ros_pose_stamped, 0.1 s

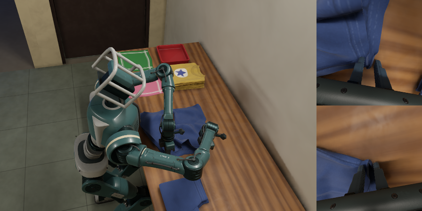R 494 -140 27, 0 16 -99, -1 -99 -16, 20. L 288 -135 24, 1 -13 -99, -1 -99 13, 23. Base. Camera -76 -1051 1384, 21 67 -71, 97 -26 5
right_pose: {position: {x: 0.4945, y: -0.1398, z: 0.0265}, orientation: {x: -0.997, y: 0.006, z: -0.002, w: 0.079}}
right_gripper: {position: 0.0203}
left_pose: {position: {x: 0.2878, y: -0.1353, z: 0.0245}, orientation: {x: 0.998, y: -0.004, z: 0.004, w: 0.067}}
left_gripper: {position: 0.0227}
base: {forward: 0.0000, left: 0.0000, turn_left: 0.000}

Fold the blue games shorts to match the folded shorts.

right_pose: {position: {x: 0.4975, y: -0.1497, z: 0.0322}, orientation: {x: -0.997, y: 0.007, z: 0.000, w: 0.071}}
right_gripper: {position: 0.0243}
left_pose: {position: {x: 0.2862, y: -0.1425, z: 0.0294}, orientation: {x: 0.998, y: -0.004, z: 0.004, w: 0.070}}
base: {forward: 0.0000, left: -0.0001, turn_left: 0.000}
